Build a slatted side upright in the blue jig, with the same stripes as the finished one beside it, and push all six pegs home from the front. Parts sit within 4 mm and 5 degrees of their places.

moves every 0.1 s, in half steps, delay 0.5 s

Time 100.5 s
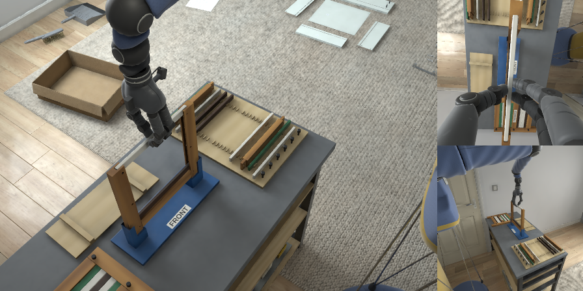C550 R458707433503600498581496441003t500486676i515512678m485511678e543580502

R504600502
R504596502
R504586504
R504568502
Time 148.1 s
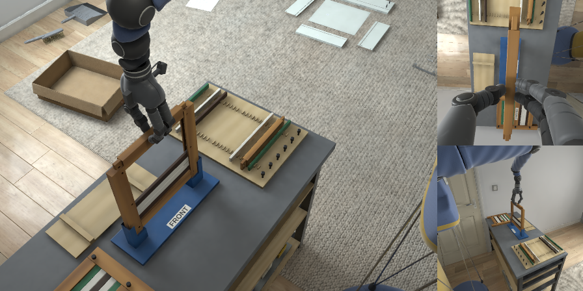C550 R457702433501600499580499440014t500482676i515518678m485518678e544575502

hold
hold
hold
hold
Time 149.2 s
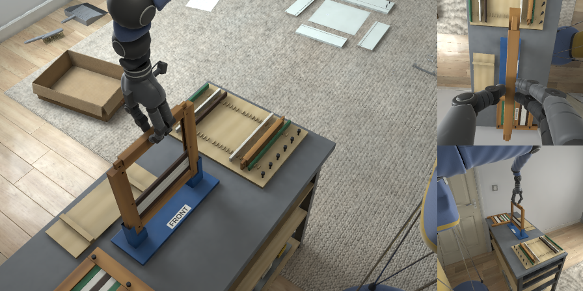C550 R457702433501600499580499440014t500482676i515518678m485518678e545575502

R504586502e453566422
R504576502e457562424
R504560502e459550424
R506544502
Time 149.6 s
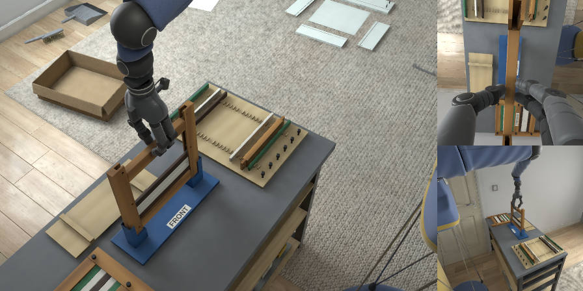C550 R457717433502600499580498440014t500482676i515518678m485518678e542584501

R502526504
R504522504500500500500t500517493i500485494m500486495
R502510504t500506498i500495498m500495498
R504506504t500499500i500501500m500501500
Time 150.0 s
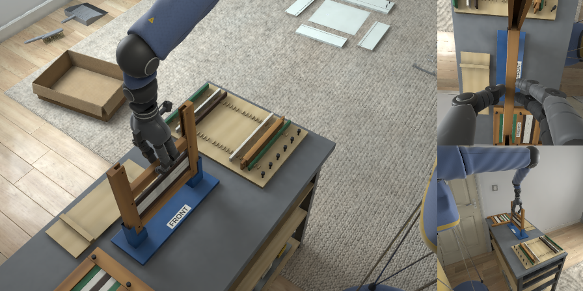C550 R457735433502600499580498440014t500482676i515518678m485518678e539595498

Rt500498500i500502500m500502500
Rt500497500i500503500m500503500
Rt500496500i500504500m500504500
Rt500494500i500505500m500505500
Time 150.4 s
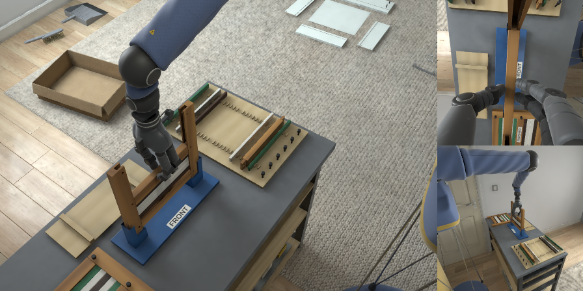C550 R457740433501600499580498440014t500481676i515518678m485518678e539600497

Rt500496500m500503500
R504498504m500502500
R502482504
R496466508
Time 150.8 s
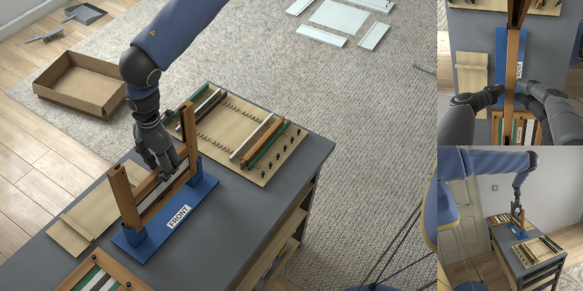C550 R457741433501600499580498440020t500478676i515521678m485521678e539601497

R471468527
R446482546
R430490559500500502500
R431494571502500502500e454514404
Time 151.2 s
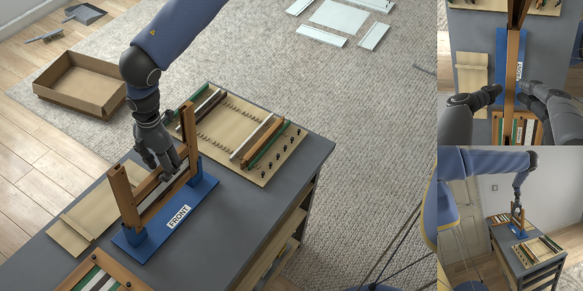C550 R457740433501600499580498440029t500474676i515525678m485525678e539600497

R459498587
R492498598
R532504601
R556508596
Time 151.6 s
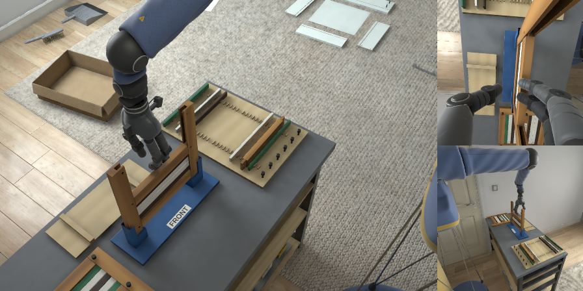C550 R448734440501600499580498440029t500474676i515525678m485525678e538597496

R567510591
R565510586e509494516
R561512588e509494514
R559516590t500504500i500495500m500496500e508500510
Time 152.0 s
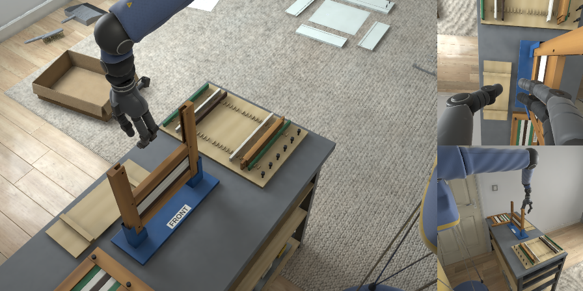C550 R443733462501600500580499440029t500474676i515525678m485525678e541596501

R553526594500500500500t500505500m500495500
R543532594i500495500e504532506
R532544597t500502499i500497499e498550502
R522552595t500507498i500494498m500495499e486548487
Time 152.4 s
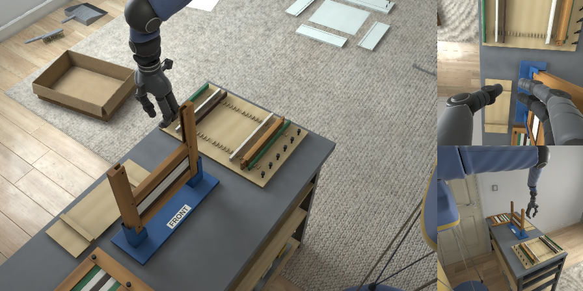C550 R455735479500600500580500440029t500474676i515525678m485525678e550595514

R513558591t500501500i500499500m500499500
R505556588t500499501e475554471
R509560586e477568473
R511560588
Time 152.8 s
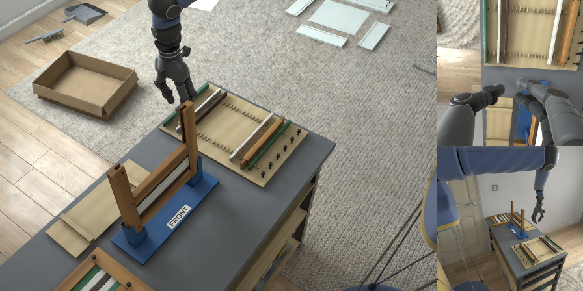C550 R465740499500600500580500440020t500478676i515521678m485521678e561597527

R511562592
R507558588
R505554580e468558455
R505548570e470556455
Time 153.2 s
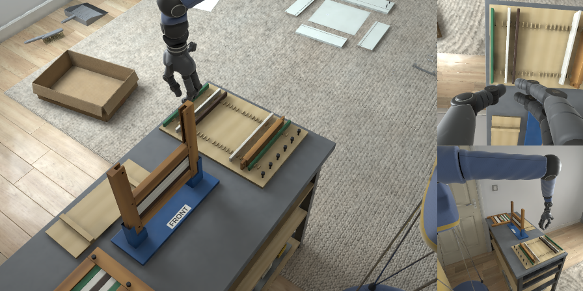C550 R468753520500600499580499440016t500480676i515519678m485519678e565608532

R506538552
R503524534
R501512516
hold
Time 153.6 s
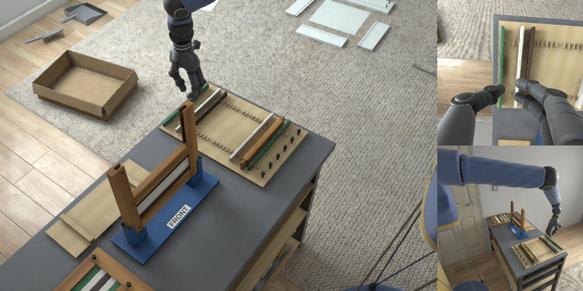C550 R469766540500600499580499440018t500479677i515519678m485519678e566621531

hold
hold
hold
hold
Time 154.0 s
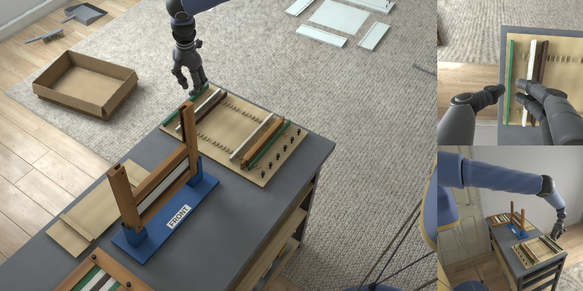C550 R470773550500600499580499440018t500479677i515519678m485519678e565631528

R502502500
R502502498
hold
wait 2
R502502500
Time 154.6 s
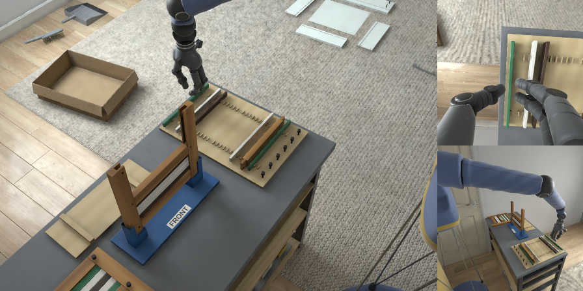C550 R470773550500600500580500440018t500479677i515519678m485519678e565632528

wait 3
R498512494
R493526486
R487536477
R485540475
R491538484
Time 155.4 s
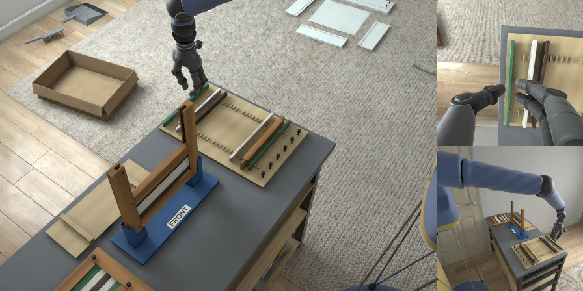C550 R470773550500600500580500440018t500479677i515519678m485519678e565632528

R496534492
R500528498
R502522500t500504500i500496500m500496500
R504514502t500505500i500495500
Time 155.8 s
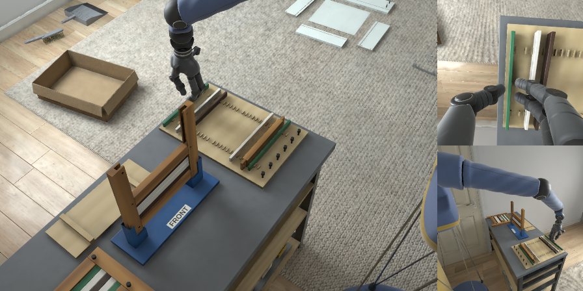C550 R467779546500600500580500440018t500479677i515519678m485519678e562636523

Rt500505500i500495500m500496500
Rt500505500i500495500m500495500
Rt500505500i500495500
Rt500501500i500498500m500495500
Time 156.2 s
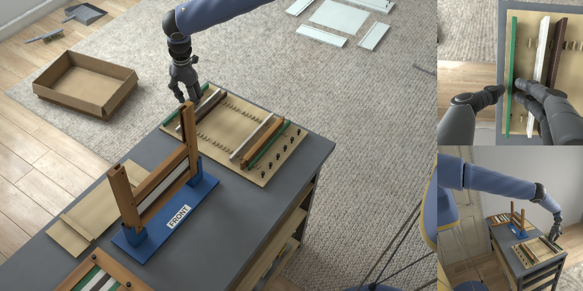C550 R466786544500600500580500440018t500479677i515519678m485519678e559643517

Rt500505498i500496498m500497499
Rt500513494i500489495m500491496
R502492500t500522489i500483492m500485493
R502476500t500523488i500482492m500483492
